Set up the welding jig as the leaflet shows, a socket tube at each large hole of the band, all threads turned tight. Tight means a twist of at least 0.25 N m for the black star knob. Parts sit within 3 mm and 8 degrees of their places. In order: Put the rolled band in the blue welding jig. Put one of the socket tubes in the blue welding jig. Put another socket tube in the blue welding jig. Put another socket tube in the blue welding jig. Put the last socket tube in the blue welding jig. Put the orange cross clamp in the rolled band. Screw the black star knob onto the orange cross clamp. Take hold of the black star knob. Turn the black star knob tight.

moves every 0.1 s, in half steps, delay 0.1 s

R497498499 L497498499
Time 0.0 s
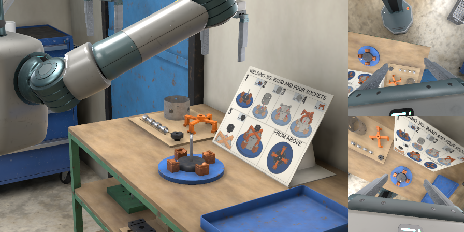C519 R540599688500600500576500435128e526546605 L443593730500600500424500565128e365540760

B500500496
B500500485
B500500469
B500500454
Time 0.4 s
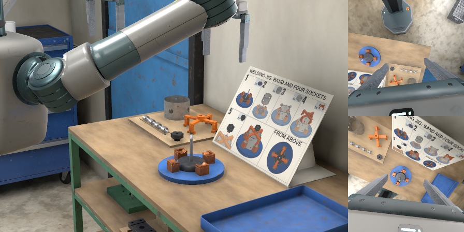C519 R542599684500600500574500433128e526546602 L446593728500600500426500567128e368540760

B500500442
B500500433
B500500427
B500500425
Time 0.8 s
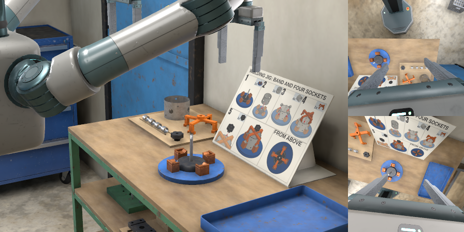C519 R551599653500600500561500421128e522546579 L465593714500600500439500579128e390540760

B500500427
B500500433
B500500442
B500500453
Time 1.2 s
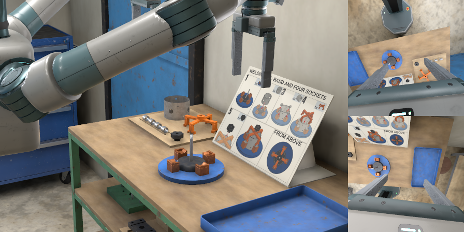C519 R554599621500600500546500411128e510546549 L480593696500600500454500589128e419540753

B500500467
B500500483
hold
hold
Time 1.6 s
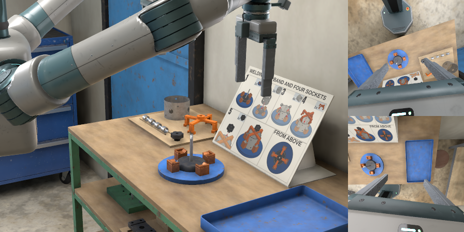C519 R554599602500600500536501407128e502546535 L488593684500600500463500593128e433540748

hold
hold
hold
L499508516500494500500
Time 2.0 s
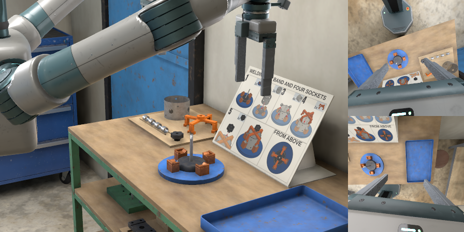C519 R553599603500600500536500407128e502546536 L488593685500600500463500593128e433540748

L503518539500488500500
L508536571500482500500
L511548594500480500500
L513558611500480500500e468548560
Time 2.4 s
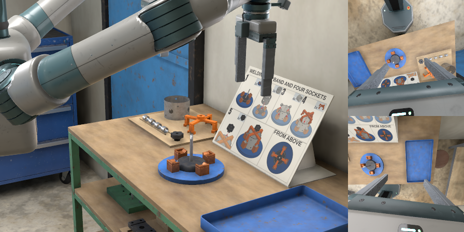C519 R553599602500600500536500407128e502546536 L488595690500600500459500591128e431543751

L513562620500480500500e464550560
L515564623502480499500e463552558
L515564623502480499500e464554553
L516564625502480499500e467554549
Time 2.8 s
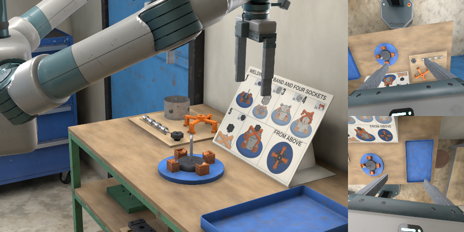C519 R553599603500600500536500407128e502546536 L491607711500600500447500585128e425551761

L516566625502480499500e469552544
L516566625502480499500e471552540
L515566623502480499500e475548534
L515564623502480499500e477548530
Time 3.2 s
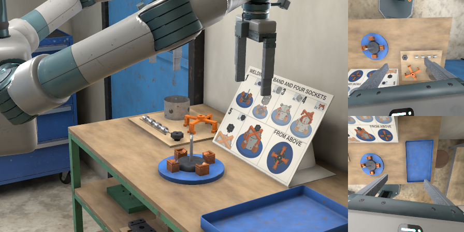C519 R553599603500600500536500407128e502546535 L494618732500600500438500578128e419559769

L517564622502482499500e482546525
L517564622502480499500e486544521
L517564622502480499500e493544517
L517564622502480499500e496542513
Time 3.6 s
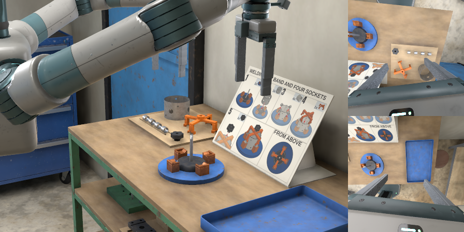C519 R553599603500600500536500407128e502546535 L497629752499600500430500571128e415567774

L517564622502480499500e505542509
L515566623502480499500e507540505
L517564622502480499500
R497498499 L517566622502480499500
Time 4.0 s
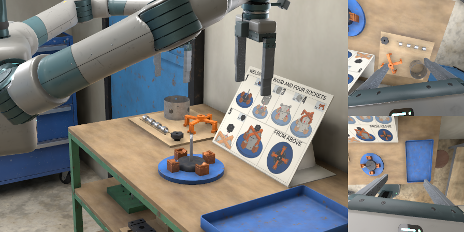C519 R553599603500600500536500407128e502546535 L499640772499600499422500562128e414573776

L517568620502480499500
L515574610502480499500
L513576595503480496500
L510572567503482496500
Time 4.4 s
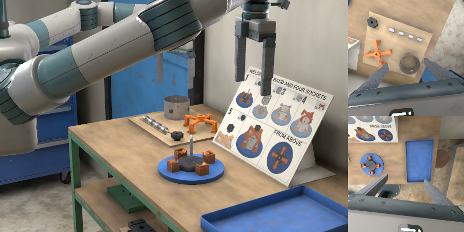C519 R553599603500600500536500407128e502546536 L502652792499600499415500553128e418580775

L507560539504482498500
L502538517
L500516504502492499500
hold
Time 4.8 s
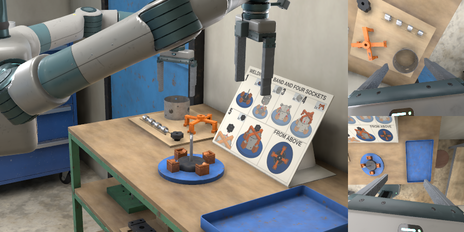C519 R553599603500600500536500407128e502546536 L503661799500600500411500545128e421587774

hold
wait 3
L498496496
L497494495
hold
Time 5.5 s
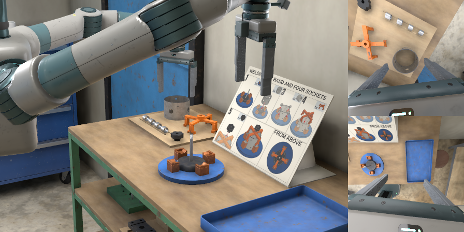C519 R553599603500600500536500407128e502546536 L503662799500600500410500544128e421587774

hold
hold
hold
L499510498
L499522498
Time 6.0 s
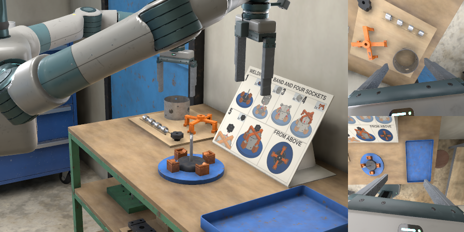C519 R553599603500600500536500407128e502546536 L503661799500600500410500544128e421587775

L499538498
L499544498
L499542498
L497536499
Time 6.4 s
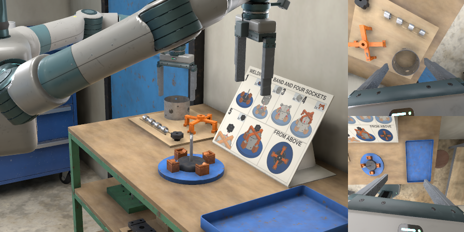C519 R553599603500600500536500407128e502546536 L503666799500600500410500544128e422589774

L497522499
L499512498
L498504496
hold
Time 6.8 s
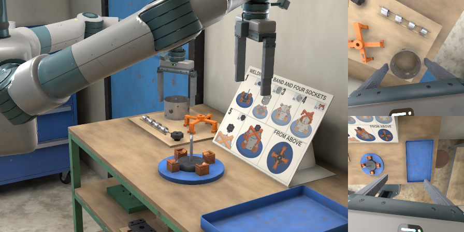C519 R553599603500600500536500407128e502546536 L503671799500600500410500544128e422592774

hold
L497498499500500500460
L497498499500500500460
L497498499500500500460
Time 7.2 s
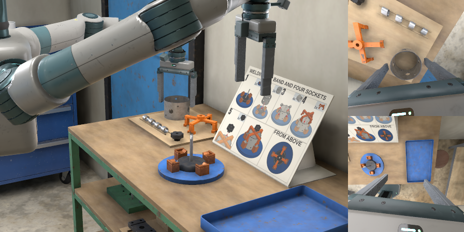C519 R553599603500600500536500407128e502546536 L503672799500600500410500544125e422592774

L497498499500500500460
L497498499500500500490
L497498499500500500490
L497498499500500500490
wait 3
L498498496
hold
hold
L498478496500498500500
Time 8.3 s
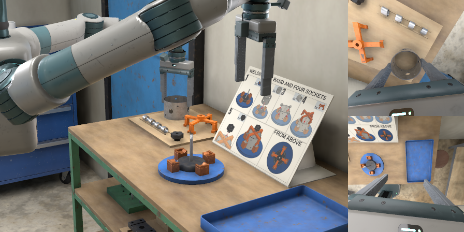C519 R553599603500600500536500407128e502546536 L503672799500600500410500544101e422592774

L499456494500494500500
L501430479500486500500e502460495
L501418459502478499500
L504418426502474499500
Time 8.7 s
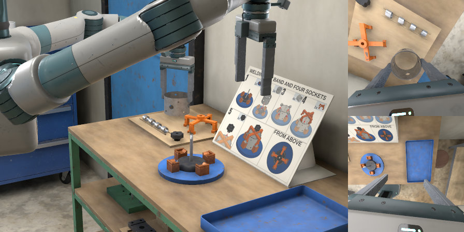C519 R553599603500600500536500407128e502546536 L504666798500600500408500540101e422590774

L506430395500474500500
L508446374500472500500
L509460362498472501500
L510468359498472501500
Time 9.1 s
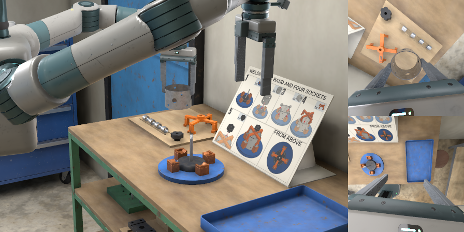C519 R553599603500600500536500407128e502546535 L505655781500600501403500525101e420582775

L511472357497472499500
L510472355499472498500e534474475
L510472355500472500500e542474469
L510472355498472501500e549472463
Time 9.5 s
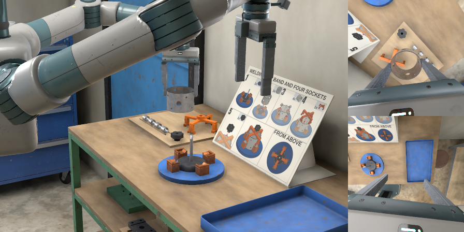C519 R553599603500600500536500407128e502546536 L508651758500600501400500509101e422578772

L510472355498474501500e553474459
L511472357498474501500e555472453
L511472357500472500500
L511472357500472500500
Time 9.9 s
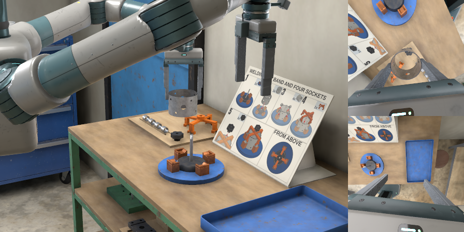C519 R553599603500600500536500407128e502546535 L510647735500600501400500493101e430573767

L509472358499472498500
L509472358499472498500
L509472358499472498500
L511472357498472501500e565472421
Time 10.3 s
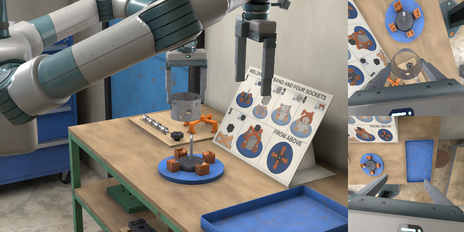C519 R553599603500600500536500407128e502546536 L512643711500600501403500477101e439568758

L509472358498472501500e564470415
L510472359500472500500
L509476362499474498500
L508484378499474498500
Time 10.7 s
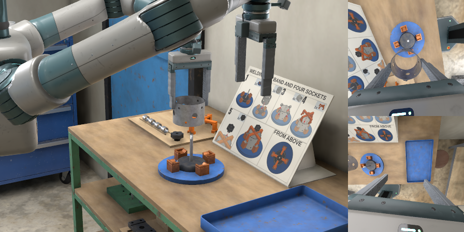C519 R554599603500600500536500407128e502546536 L515639688499600501408500461101e450563745

L505498398499474498500
L502518431
L500538462500490500500
L499556485
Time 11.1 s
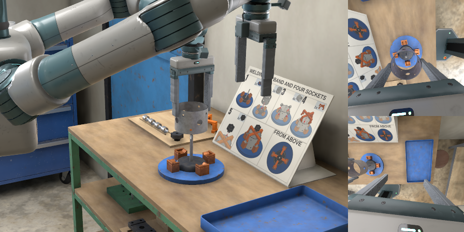C519 R554599602500600500536500407128e502546536 L517640672500600501414500450101e457561733

L498566496
L496572500e513540500
L496572500e512540501
L496564500e511536499
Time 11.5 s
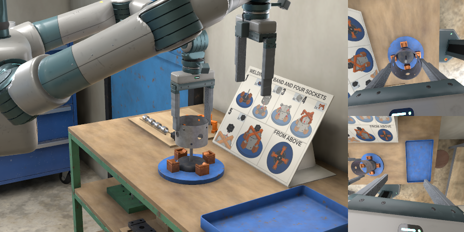C519 R554599603500600500536500407128e502546536 L517651671499600501414500449101e460567731

L496556500
L498534501
L496518502
hold
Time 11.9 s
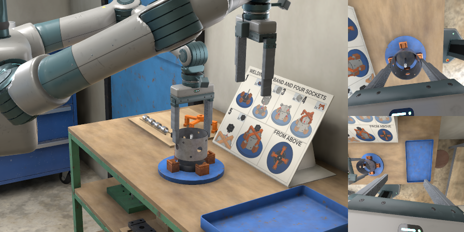C519 R554599603500600500536500407128e502546535 L517660670499600500414500449101e461572731

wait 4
L496496502
L496496505
hold
hold
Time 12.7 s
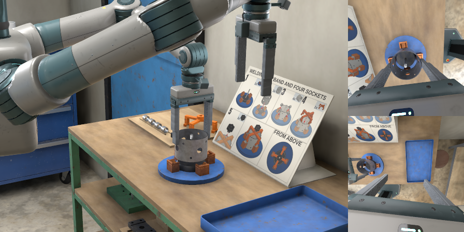C519 R554599603500600500536500407128e502546535 L517661670499600501414500449101e461572732

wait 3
L498498501
L498502501
L496506502
L496510502
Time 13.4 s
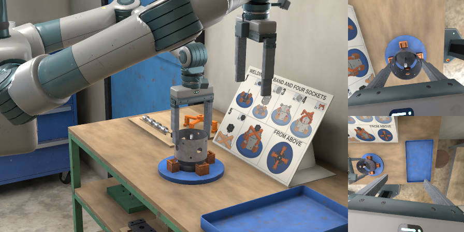C519 R553599603500600500536500407128e502546535 L517661671499600501414500449101e461572732

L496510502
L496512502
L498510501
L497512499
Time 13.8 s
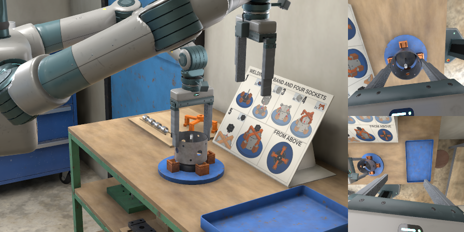C519 R554599603500600500536500407128e502546535 L517663671499600501414500449101e461574732

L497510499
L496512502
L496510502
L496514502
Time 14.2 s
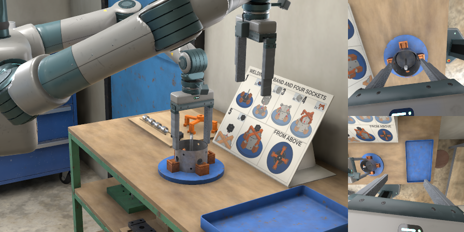C519 R554599603500600500536500407128e502546535 L517666671500600501414500449101e462575732

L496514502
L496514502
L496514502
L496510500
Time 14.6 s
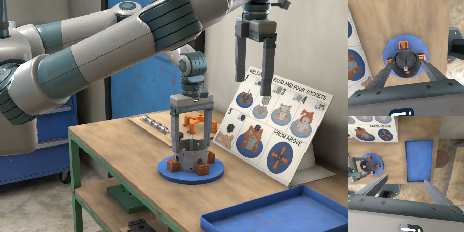C519 R553599603500600500536500407128e502546535 L517668671500600501414500449101e462577732

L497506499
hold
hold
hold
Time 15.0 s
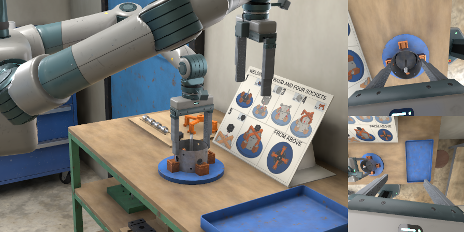C519 R554599603500600500536500407128e502546536 L517670671500600501414500449101e462578732

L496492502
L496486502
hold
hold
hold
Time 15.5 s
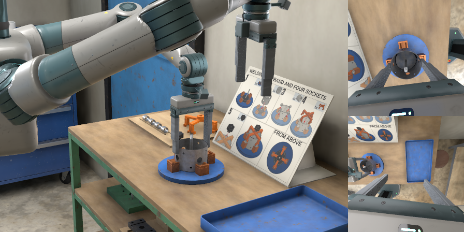C519 R554599603500600500536500407128e502546535 L517669671499600501414500449101e462577732

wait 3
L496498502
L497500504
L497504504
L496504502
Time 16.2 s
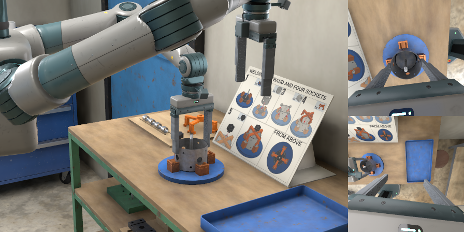C519 R554599603500600500536500407128e502546535 L517669671499600501414500449101e462577732

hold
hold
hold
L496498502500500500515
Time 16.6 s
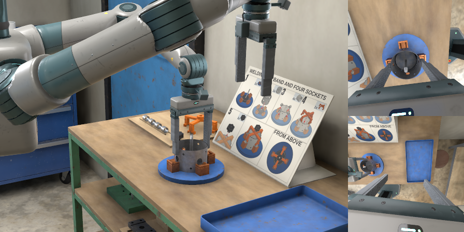C519 R554599603500600500536500407128e502546535 L517670671500600501414500449101e462578732

hold
hold
hold
L498496501
L498480501
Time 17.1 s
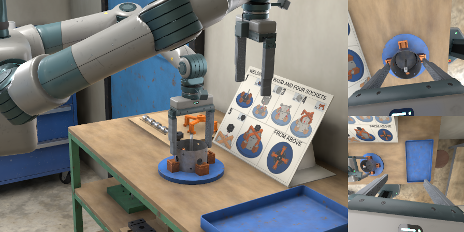C519 R553599603500600500536500407128e502546535 L516670671499600501414500449116e462578732

L498458501
L496428502
L496410502499500498460
L494412510499500498460e485450506
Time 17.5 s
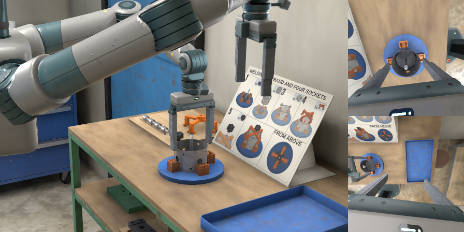C519 R554599603500600500536500407128e502546536 L517665671499600501414500449116e461575732

L490428523500500500460
L483454550500500500462
L477478577
L469500604
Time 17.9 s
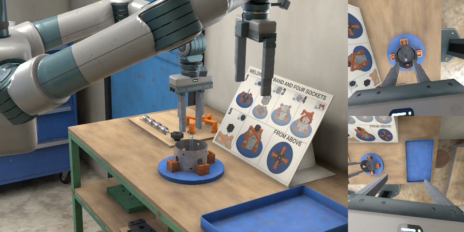C519 R553599603500600500536500407128e502546536 L516652674500600500414500449037e458567735

L463512623
L460520631
L460522634e430518586
L460522634
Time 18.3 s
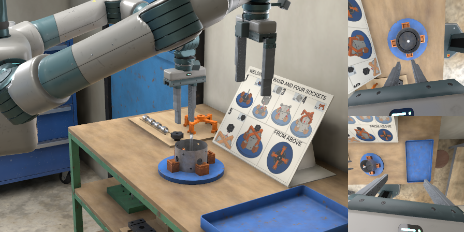C519 R553599603500600500536500407128e502546536 L510653693500600500414500449038e448568749

L460522634
L461522633
L460524634
L460522634e429520558
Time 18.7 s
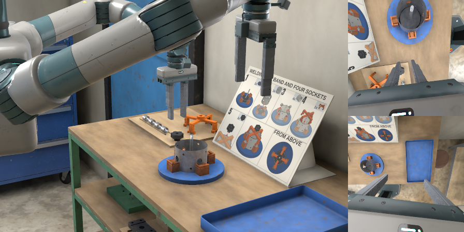C519 R553599603500600500536500407128e502546535 L504657714500600500414500449038e435572762

L459522632
L462528630
L464538625
L468554607501498502500
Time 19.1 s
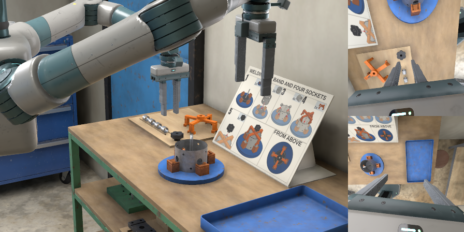C519 R553599603500600500536500407128e502546535 L498660734500600500414500449038e422575772

L474566584
L482568552
L491558530
L495538512
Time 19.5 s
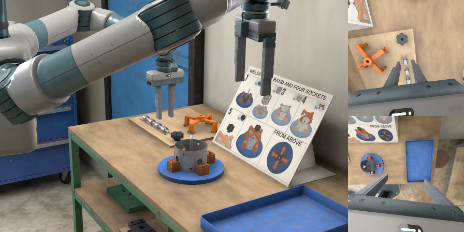C519 R553599603500600500536500407128e502546536 L493671752499600500414499449038e415582777

hold
hold
hold
hold
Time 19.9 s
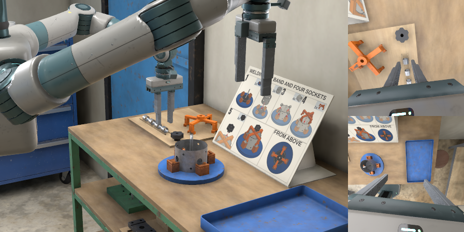C519 R553599603500600500536500407128e502546536 L493676753499600500414499449038e415584778

hold
L499498498
L500498496
hold
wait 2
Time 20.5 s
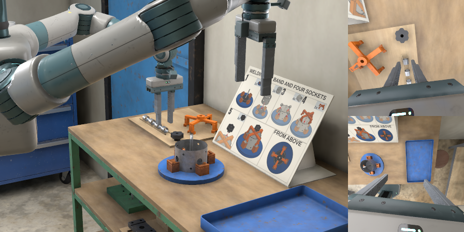C519 R553599603500600500536500407128e502546536 L493676753499600500414499448038e415584777

hold
L499508498
L500520496e509504495
L502530495
L502530495
